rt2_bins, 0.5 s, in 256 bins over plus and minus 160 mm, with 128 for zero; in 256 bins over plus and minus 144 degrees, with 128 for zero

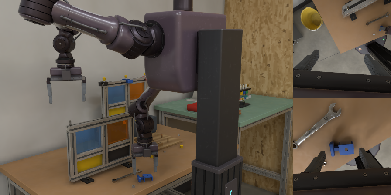R 250 6 768, 0 0 -100, -53 -85 0, 82. L 362 306 1116, 0 0 -100, -50 -87 0, 110. Base. Camera -680 927 1344, 69 -70 -19, -71 -70 -1

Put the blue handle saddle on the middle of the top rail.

0 129 128 106 128 128 128 65 128 128 128 128 128 128 0 128 128 128
